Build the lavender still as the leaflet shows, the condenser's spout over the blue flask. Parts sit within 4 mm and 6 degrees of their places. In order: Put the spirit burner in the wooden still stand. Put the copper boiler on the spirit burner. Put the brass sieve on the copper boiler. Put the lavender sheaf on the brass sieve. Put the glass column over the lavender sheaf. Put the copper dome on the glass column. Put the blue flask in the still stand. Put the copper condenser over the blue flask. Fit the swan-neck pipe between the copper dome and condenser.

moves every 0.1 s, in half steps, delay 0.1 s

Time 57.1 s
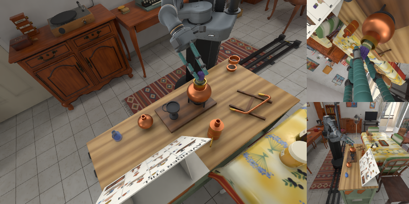C552 R533623373541562433467578553041e510537464

hold
hold
R502506502502500502512
hold
hold
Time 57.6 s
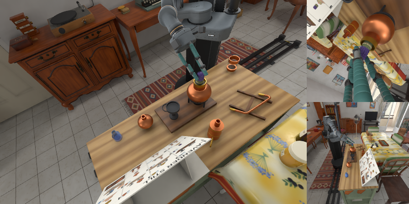C552 R533624373540562433467578553041e510536464

hold
hold
hold
hold
R492482512500500500537
R485464528
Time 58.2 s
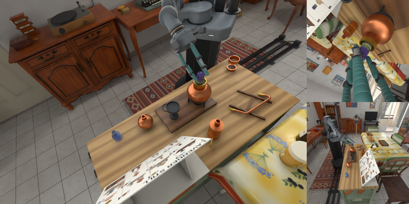C552 R533624373540563433467578554053e510537464

R488458543500494498500
R497468554500486498500
R516496560500476500500
R538522564500468500500
R548534566500464500500
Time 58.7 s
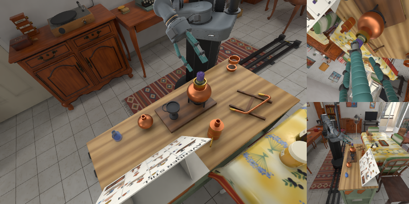C552 R534618387548562439461578549086e508532474

R550536565502464500500
R554538566502462498500
R560538565500462498500
R568538564500464500500
R574536564502464500500
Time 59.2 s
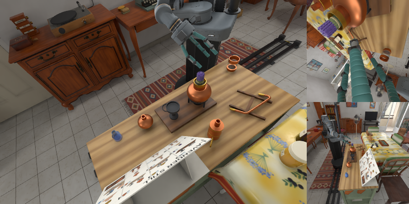C552 R549627405567562458447578532090e508535470

R578536562502464500500
R580538561502466500500
R581538559500466500500
R581538557500466498500
R577538556502468498500
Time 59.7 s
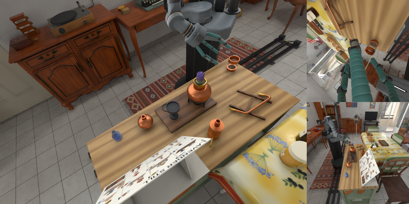C552 R569637420576562480440578516090e514539462

R572536551502470500500
R559530541500474500500
R545524530500480500500
R524512518
R505502505500498500500
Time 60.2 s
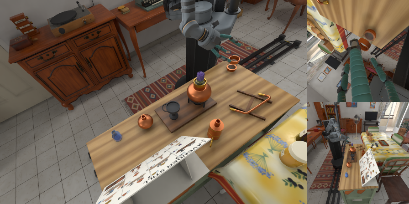C552 R587646433579562502438579500090e525545452

hold
hold
hold
R500500500
R510512500
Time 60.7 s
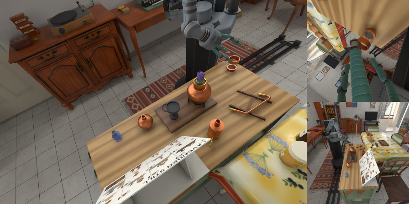C552 R587646433579562502438579499090e525545452

R527530501
R537538501498498500500
R535538501
R529532502
R523528501
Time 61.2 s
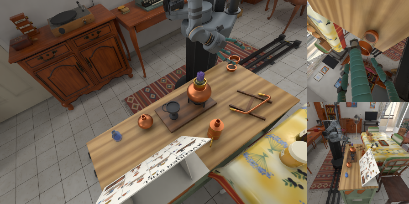C552 R595654433579562502438579498090e533553447

R516520501
R508510500
hold
hold
hold
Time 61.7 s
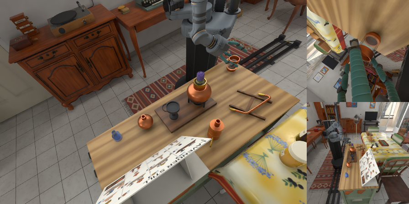C552 R598658433579562502438579498090e535555446

hold
R500500500500500500475
hold
hold
hold
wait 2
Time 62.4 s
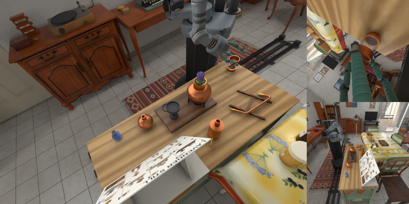C552 R598658433579562502438579498068e535555446

R500486500
R500464500
R493446493500500500507
R481442479500502498500
R466442462502506498500
